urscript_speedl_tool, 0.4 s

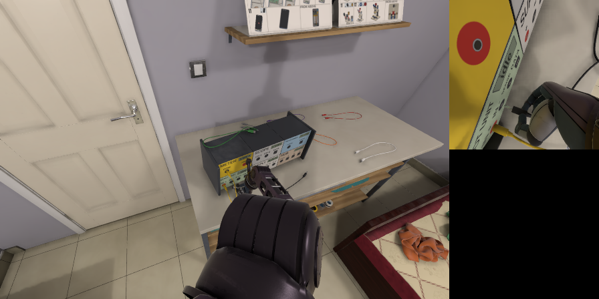R 42 727 469, -84 54 6, 54 82 19, 0, tips 14 29 90, 16 45 91, 5 38 53, -9 36 47, -18 35 43. Base. Head -65 44. Camera 1561, 0 70 71, 100 0 0

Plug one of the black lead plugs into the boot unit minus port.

speedl(in_tool([0.013, -0.002, 0.005, 0.00, 0.00, 0.00]), a=5)
rq_move(254)
set_thumb([0.000, 0.000, 0.000])
set_index([0.000, 0.000, 0.000])
set_middle([0.000, 0.000, 0.000])
set_ring([0.000, 0.000, 0.000])
set_little([0.000, 0.000, 0.000])
set_base([0.000, 0.000, 0.000])
set_head([0.00, 0.00])
